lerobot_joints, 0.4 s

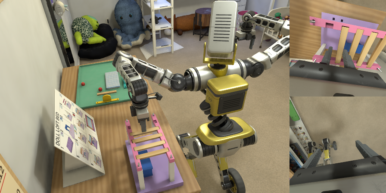R joints -5 115 28 116 -58 97 -145, 320 -338 221, 0 0 -100, 0 -100 0, 110. L joints 143 56 26 115 59 92 80, -155 453 202, 0 0 -100, -100 5 0, 34. Torso joints 236. Base. Camera -886 568 913, 79 -15 -60, -24 -97 -8
{"right_j1.pos": -4.6, "right_j2.pos": 114.9, "right_j3.pos": 27.5, "right_j4.pos": 116.0, "right_j5.pos": -57.8, "right_j6.pos": 97.4, "right_j7.pos": -144.7, "right_grip.pos": 100, "left_j1.pos": 142.9, "left_j2.pos": 55.6, "left_j3.pos": 25.9, "left_j4.pos": 115.4, "left_j5.pos": 59.0, "left_j6.pos": 92.0, "left_j7.pos": 79.5, "left_grip.pos": 31, "t1.pos": 236.3, "forward.pos": 0.0, "left.pos": 0.0, "turn_left.pos": 0.0}

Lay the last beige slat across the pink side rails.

{"right_j1.pos": -4.6, "right_j2.pos": 114.9, "right_j3.pos": 27.5, "right_j4.pos": 116.0, "right_j5.pos": -57.8, "right_j6.pos": 97.4, "right_j7.pos": -144.7, "right_grip.pos": 100, "left_j1.pos": 128.2, "left_j2.pos": 37.4, "left_j3.pos": 41.6, "left_j4.pos": 120.0, "left_j5.pos": 53.5, "left_j6.pos": 92.9, "left_j7.pos": 66.7, "left_grip.pos": 31, "t1.pos": 236.2, "forward.pos": 0.1, "left.pos": 0.0, "turn_left.pos": 0.0}
